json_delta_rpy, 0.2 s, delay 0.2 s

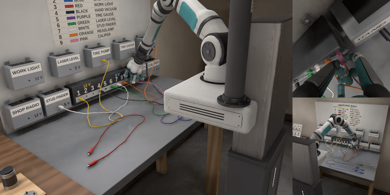R 755 -240 78, 57 1 -82, -82 1 -57, 39, tips 0 28 100, 14 4 145, 16 22 109, -16 22 108, -15 4 145. Base. Camera -287 829 526, 60 -71 -36, -77 -63 -5

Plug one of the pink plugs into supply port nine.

{"arm": {"position": {"x": -4.5, "y": -0.1, "z": -1.1}}}
